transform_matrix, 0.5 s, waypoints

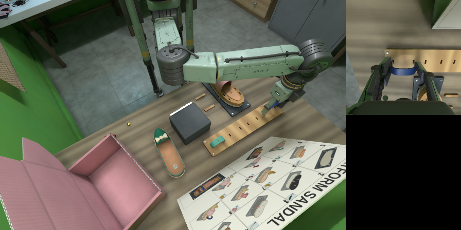R 698 295 848, 0 0 -100, 27 -96 0, 59. Base. Camera 945 -100 1441, -48 2 -88, 24 96 -11
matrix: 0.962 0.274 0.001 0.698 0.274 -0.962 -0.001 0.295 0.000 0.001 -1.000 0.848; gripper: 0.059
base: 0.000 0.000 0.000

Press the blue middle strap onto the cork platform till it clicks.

matrix: 0.963 0.270 -0.002 0.644 0.270 -0.963 -0.001 0.238 -0.002 0.000 -1.000 0.904; gripper: 0.049
